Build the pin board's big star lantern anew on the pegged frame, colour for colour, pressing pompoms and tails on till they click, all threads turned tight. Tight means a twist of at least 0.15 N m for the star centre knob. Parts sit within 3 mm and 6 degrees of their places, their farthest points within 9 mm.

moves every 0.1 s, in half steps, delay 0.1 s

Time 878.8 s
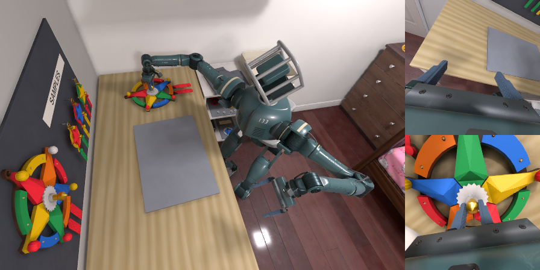C553 R424754535500600500473500404027e499707548 L565717329424564492479487597110e675710344

R500506498500614500500
R500506498500618500500
R500506498500618500500
R498506498502618500500
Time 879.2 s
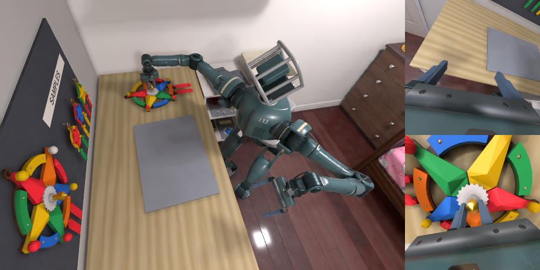C553 R425754536500600500412500452027e499707548 L565717330424564492479487597110e675710344

R498506498502616500500
R498506498502616502500
R498506498500618502500
R496506498500618502500
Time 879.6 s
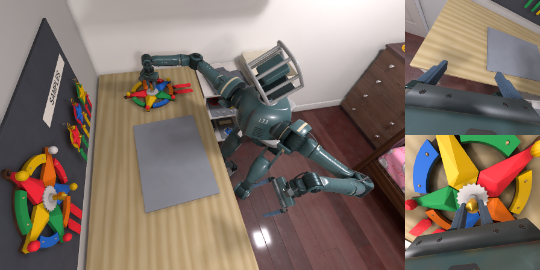C553 R425754536500600500405500532027e499707548 L565717329424564492479487597110e675710344

R496506498502618502500e498506502
R496506498502618502500
R496506498502618502500
R496506500502616502500
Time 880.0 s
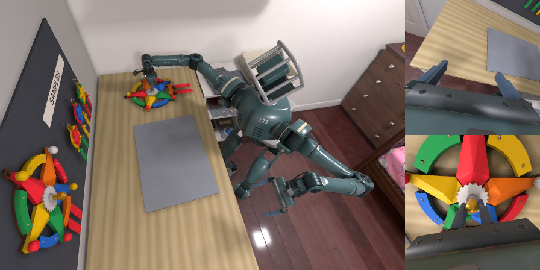C553 R425754535500600500460501592027e499707548 L565717329424564492479487597110e675710344

R496506500502618502500
R496506502502618502500
R496506502502618500500
R498506502502618500500
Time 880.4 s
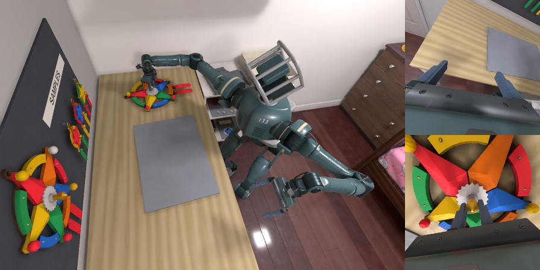C553 R425755535500600499540501592027e499707548 L565717329424564492479487597110e675710344

R498506502502618500500
R500506502502618500500e500504502
R500506504502618500500
R500506504502618500500
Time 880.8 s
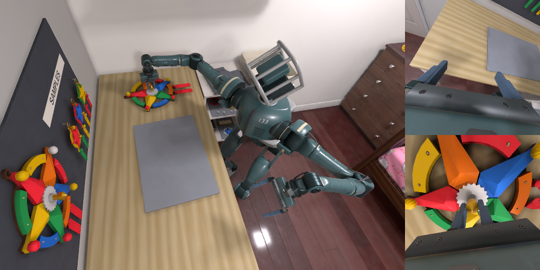C553 R424755535500600499595501532027e499707548 L565717329424564492479487597110e675710344

R500506504502618500500
R502506504502618500500
R502506504502618500500
R502506504502614498500e500506502
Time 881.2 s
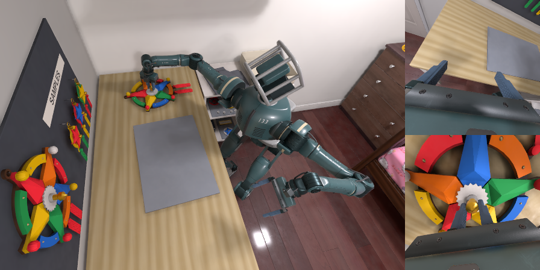C553 R424755535500600499588500452027e498707548 L565717329424564492479487597110e675710344

R502504502502594498500
R502504502502570500500
R502504502502540500500
hold
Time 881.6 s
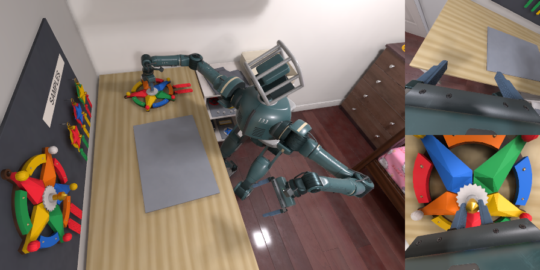C553 R424755535500600500545500411027e498707548 L565717329424564492479487597110e675710344

hold
hold
R502504500500478498510
R502502500500454498508
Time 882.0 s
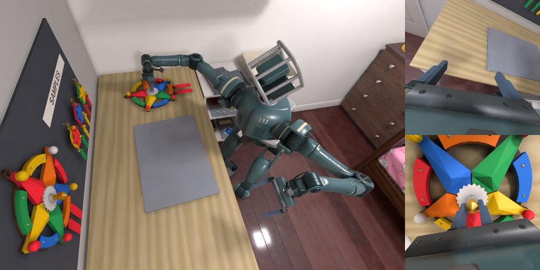C553 R424755535500600500543500410027e498707548 L565717329424564492479487597110e675710344

R502500500500424500500
R500498502500404500500
R500498502500394500500
R500500500500392500500
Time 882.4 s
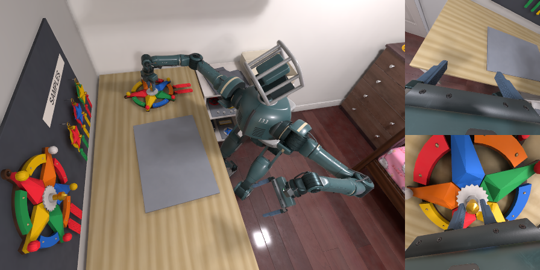C553 R424755535500600500585500448035e499707548 L565717329424564492479487597110e675710344

R500500500500390500500
R500500500500390500500
R500500498500390500500e496506502
R500500500500390500500
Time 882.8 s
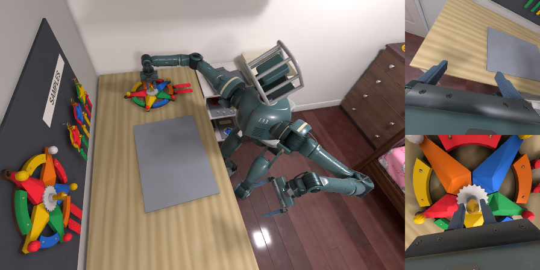C553 R425755535500600500597500523035e499706548 L565717329424564492479487597110e675710344

R500500500500390498500
R500500500500390498500
R500500498500390500500
R500500500498392500500
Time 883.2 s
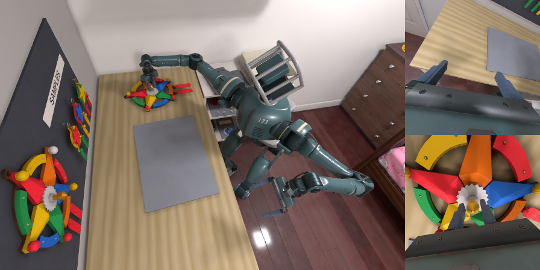C553 R424755535500600500553500585035e498707548 L565717329424564492479487597110e675710344

R500500502500392498500
R500500500500390498500
R500500500500390500500
R500500500498390500500e502504502
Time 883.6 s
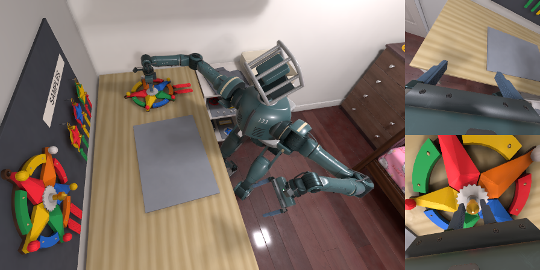C553 R425755535500600500478500597035e498706548 L565717329424564492479487597110e675710344

R500500500498390500500
R498500500500390498500
R500500500500390498500
R500500500500390498500
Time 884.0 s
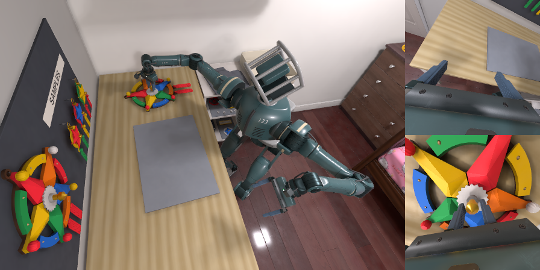C553 R424755535500600500415500553035e499707548 L565717329424564492479487597110e675710344

R500500500498392500500
R500500500498392500500
R500500500500390500500e500504502
R500500500500390500500
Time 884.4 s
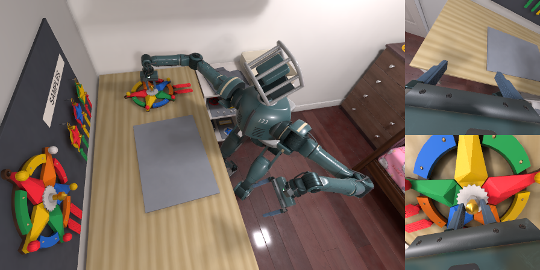C553 R424755535500600500402500479035e499706548 L565717329424564492479487597110e675710344

R500500500500390498500
R500500500500390498500
R500500500500390498500
R500500500498394500500
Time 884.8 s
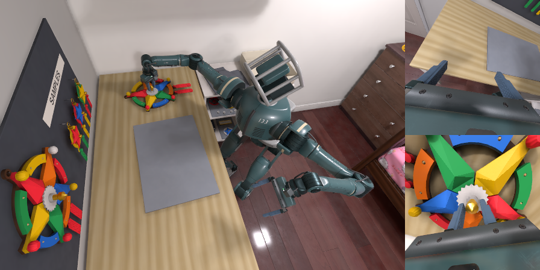C553 R424755535500600500446500416035e498707548 L565717329424564492479487597110e675710344

R500500500498414500500
R500500500500440500482
R500500500500486500500
R500500500500532500500
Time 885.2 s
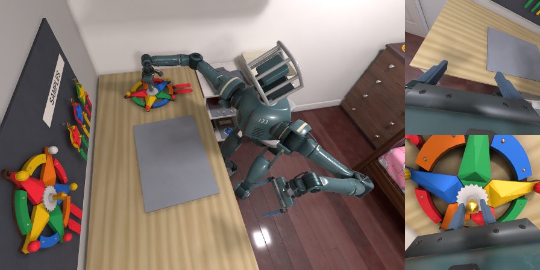C553 R424755535500600500497500400030e499706548 L565717329424564492479487597110e675710344

R500502500500572500500e498508500 Le500498500
R500504500502596500500
R500504500500608500500
R500506500500610500500
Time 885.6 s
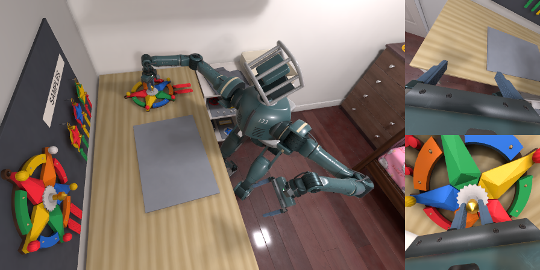C553 R424755535500600500446500416027e498707548 L565717329424564492479487597110e675710344

R500506500502610500500
R500506500502610500500
R500506500502610500500
R500506498500610500500
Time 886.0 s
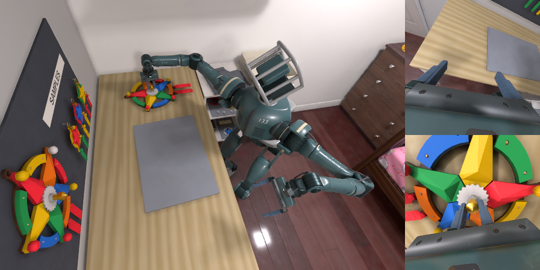C553 R425755535500600500402500478027e498707548 L565717329424564492479487597110e675710344

R498506498502610502500
R498506498502608500500
R498506500500608502500e498506502
R498506500500610502500
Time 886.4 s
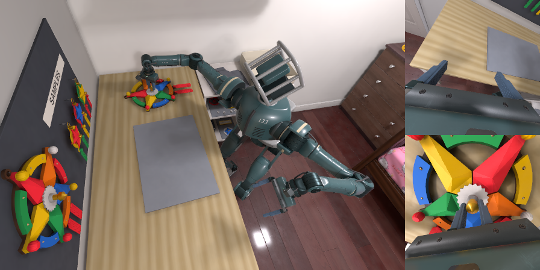C553 R425755535501600500415501553027e498706548 L565717329424564492479487597110e675710344

R498506500502610502500
R498506500502610502500
R498506500502610502500
R498506500502610500500
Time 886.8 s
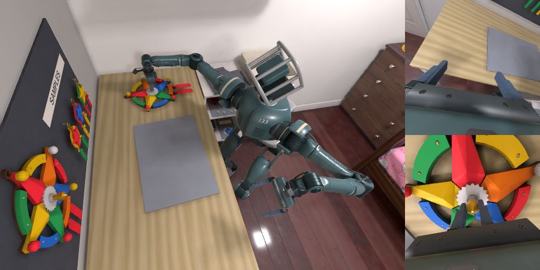C553 R425755535500600500478500597027e499707548 L565717329424564492479487597110e675710344

R498506500502610500500
R498506500502610500500
R498506500502608500500
R498506502502608500500e498506502
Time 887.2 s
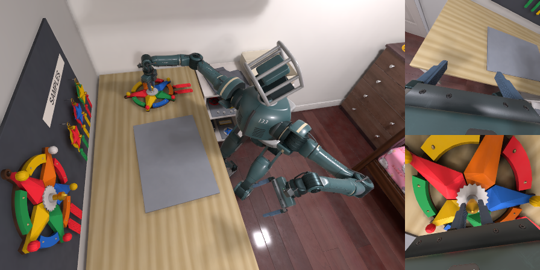C553 R425755535500600499553500585026e499706548 L565717329424564492479487597110e675710344

R498506502502610500500
R498506502502610500500
R498506502504610500500
R498506502504610500500
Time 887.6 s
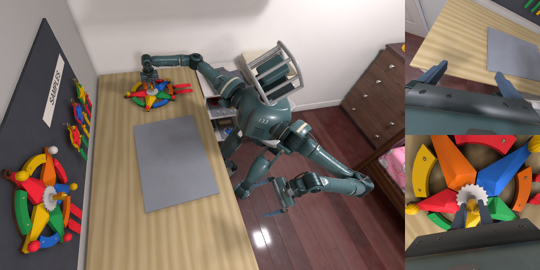C553 R425755535500600499597500523027e499707548 L565717329424564492479487597110e675710344

R500506502502610500500
R500504502500610500500
R500504502502610500500
R500504502502606500500e500504502
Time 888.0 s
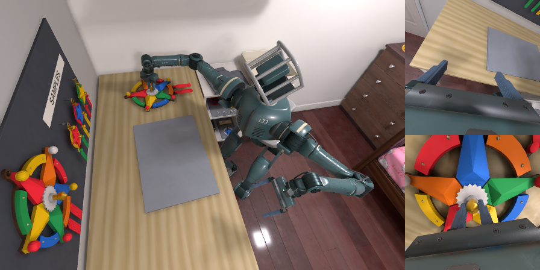C553 R425755535500600500585500448026e498707548 L565717329424564492479487597110e675710344

R500504500502588500500
R500504500502566502500
R500504500502536500500
hold
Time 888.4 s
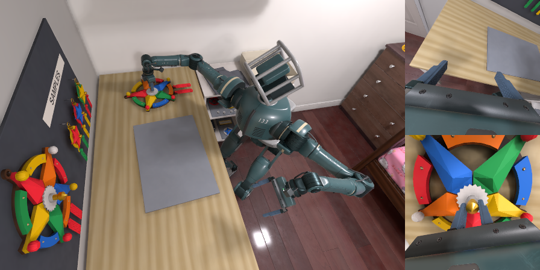C553 R424755535500600500544500410027e498707548 L565717329424564492479487597110e675710344

R500504500500502500500
hold
hold
R500504500500476500510
R500502500500450500508
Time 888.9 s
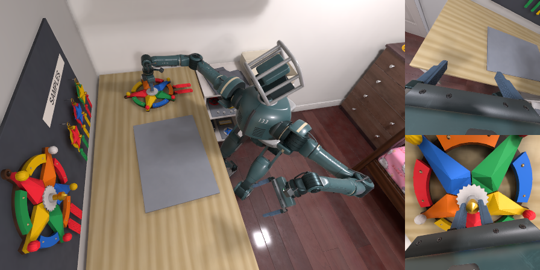C553 R424755535500600500541500409026e498707548 L565717329424564492479487597110e675710344

R500500500500422500500
R500498500500404500500
R500498500500394500500
R500500500498390500500
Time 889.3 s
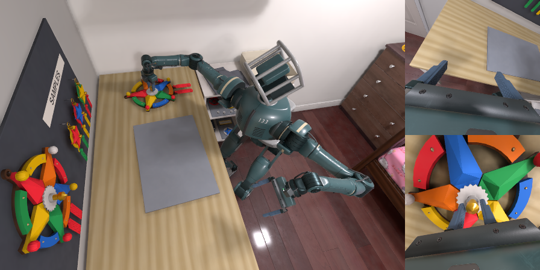C553 R424755535500600500580500440034e498707548 L565717329424564492479487597110e675710344

R500500500498390498500e502506502
R500500500500390498500
R498500500500390500500
R500500502500390500500
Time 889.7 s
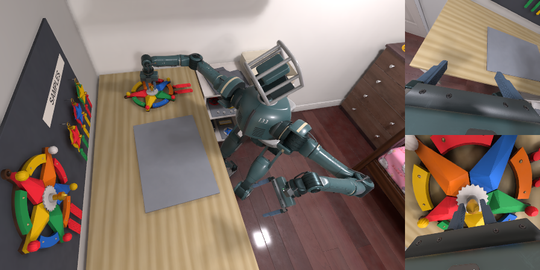C553 R424755535500600500599500513034e498707548 L565717330424564492479487597110e675710344

R500500500500390500500
R500500500500390498500
R500500500500390498500
R500500500498390500500
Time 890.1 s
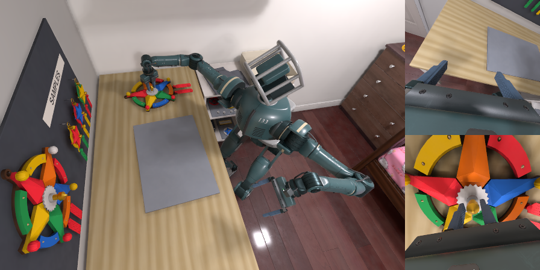C553 R424755535500600500561500579034e498707548 L565717329424564492479487597110e675710344

R500500500498392500500e504506504
R500500500500392500500
R500500498500390500500
R500500500500390498500
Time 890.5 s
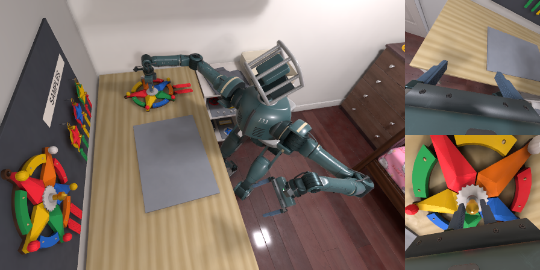C553 R424755535500600500488500599034e499707548 L565717330424564492479487597110e675710344

R500500502500390498500
R500500500500390498500
R500500500498390500500
R500500500498390500500
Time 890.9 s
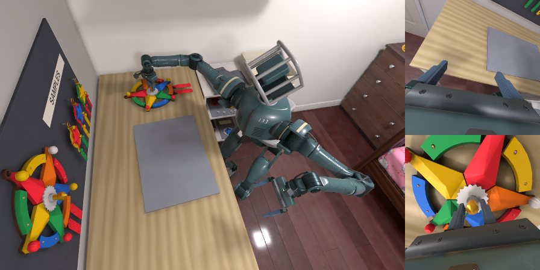C553 R424755535500600500421500561034e498707548 L565717329424564492479487597110e675710344

R500500500500390500500
R500500500500390500500
R500500500500390498500e498504500
R500500500500392498500
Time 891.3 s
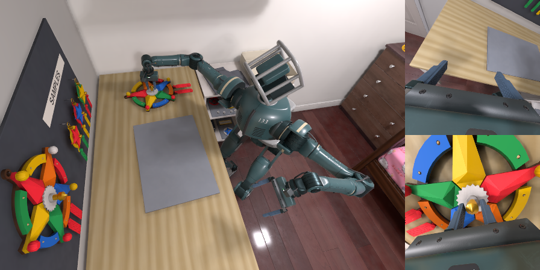C553 R424755535500600500401500487034e499706548 L565717329424564492479487597110e675710344

R500500498498390498500
R500500500498390498500
R500500500500390500500
R500500500500394500500
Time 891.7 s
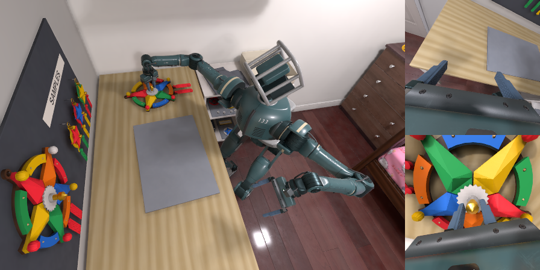C553 R425755535501600500439500421034e498707548 L565717329424564492479487597110e675710344

R500500500500412500500e500504502
R500500500500440500482
R500500500500486500500
R500500502500532500500
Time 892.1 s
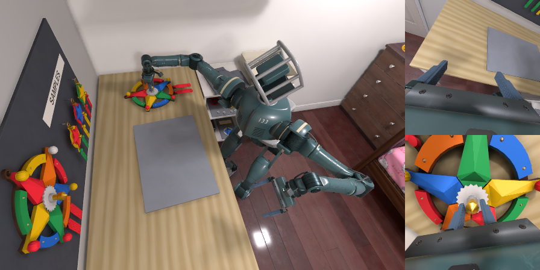C553 R424755535500600500496500400030e499707548 L565717329424564492479487597110e675710344

R500502500500572500500
R500502500500598500500
R500504500500608500500
R500506500500610500500
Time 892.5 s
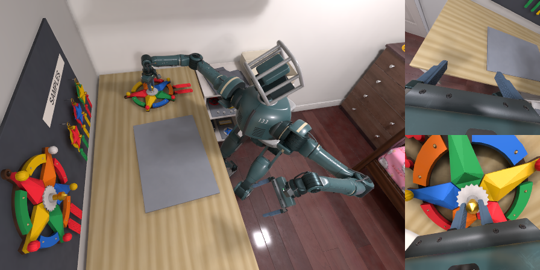C553 R424755535500600500455500411027e498707548 L565717329424564492479487597110e675710344

R500506500500610500500
R500506500502610502500e500506504
R500506500502608502500
R500506500502608500500
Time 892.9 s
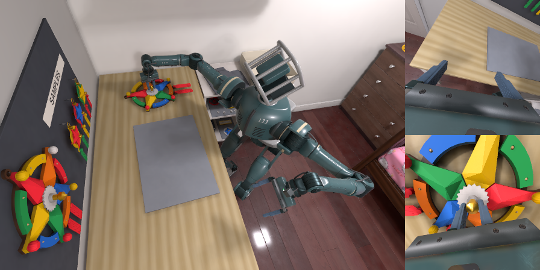C553 R425755535500600500405500468027e498707548 L565717329424564492479487597110e675710344

R500506500500610500500
R500506500500610502500
R498506500502610502500
R498506500502610502500
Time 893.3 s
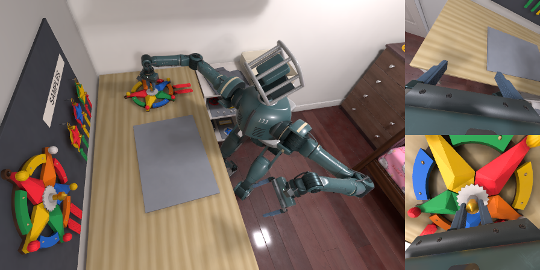C553 R425755535500600500410500544027e499707548 L565717329424564492479487597110e675710344

R498506500502610500500
R498506500502610500500
R498506500502610502500e500504502
R498506500502610502500
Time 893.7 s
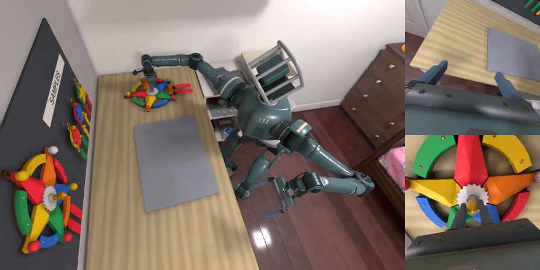C553 R425755535501600500468501595027e498706548 L565717329424564492479487597110e675710344

R498506500502608502500
R498506500502608500500
R498506502502610500500
R498504502502610500500
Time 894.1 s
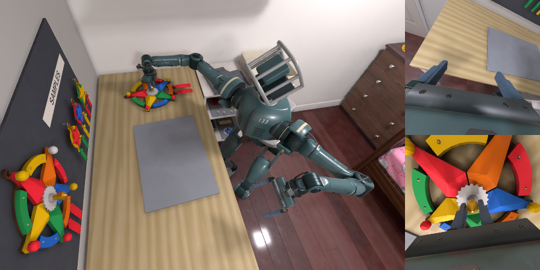C553 R425755535500600499543501590027e499707548 L565717329424564492479487597110e675710344

R498504502502610500500
R498504502502610500500e498506502
R500504502502610500500
R500504502502610500500
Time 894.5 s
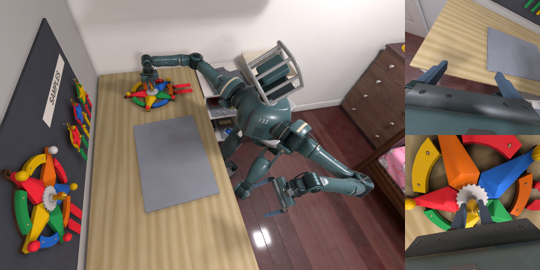C553 R425755535500600499594500533027e499707548 L565717329424564492479487597110e675710344

R500504502502610500500
R500504502502610500500
R500504502502610500500
R500504502502606500500
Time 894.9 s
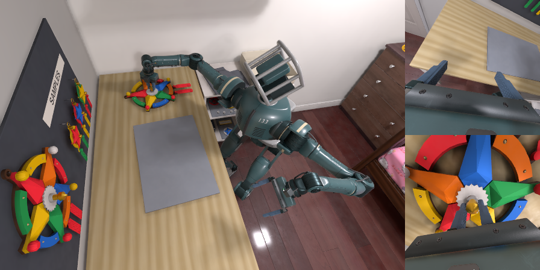C553 R424755535500600499590500457027e499707548 L565717329424564492479487597110e675710344

R500504502502588500500
R500504502502564500500
R500504502502536500500
hold
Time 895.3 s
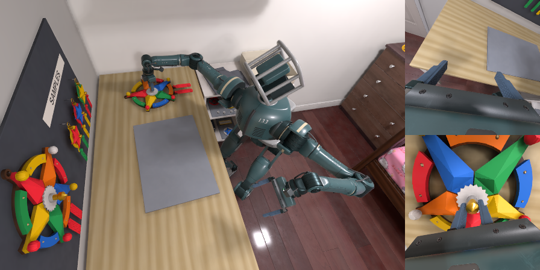C553 R424755535500600499548499412027e499706548 L565717329424564492479487597110e675710344

hold
hold
R500502500502478500510
R500502500502452500508e500506502
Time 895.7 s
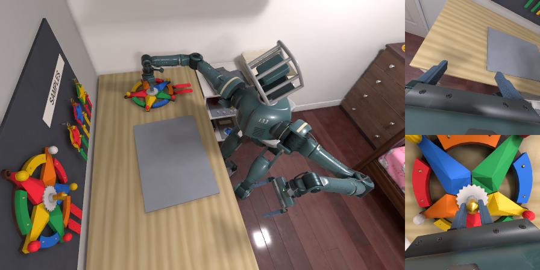C553 R424755535500600499542499409027e499706548 L565717329424564492479487597110e675710344

R500500502502422500500
R500498500500402500500
R500500500500392498500
R500500500500392498500
